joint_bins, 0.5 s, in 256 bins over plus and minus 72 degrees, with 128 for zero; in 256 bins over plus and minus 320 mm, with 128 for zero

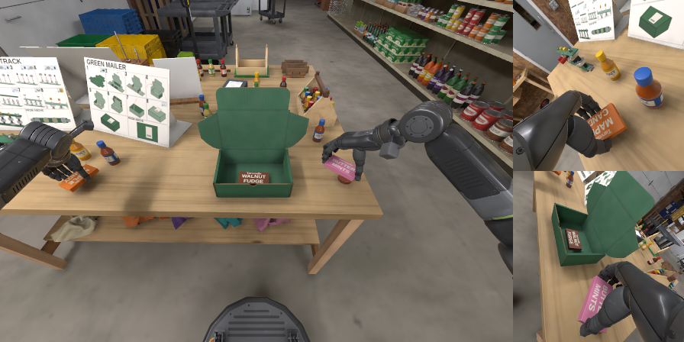R joints 50 55 -34 107 78 -78 -7, 474 -243 973, -1 1 -100, 70 71 0, 87, tips 15 -10 124, 21 91 125, 5 92 125, -13 94 122, -28 88 109. L joints 54 64 -48 73 38 -79 73, 515 605 889, 0 0 -100, -39 -92 0, 51, tips 15 -12 124, 21 -78 125, 4 -78 125, -13 -78 121, -28 -73 109. Torso joints 292. Base. Head 0 46. Camera 93 2 1381, 67 0 -75, 0 -100 0

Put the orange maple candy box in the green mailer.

128 128 128 128 128 128 128 191 128 128 128 128 128 128 128 128 128 128 128 128 128 128 128 134 132 130 158 134 113 124 96 128 128 128 128 128 128 128 128 128 128 128 128 128 128 128 128 128 128 128 128 128
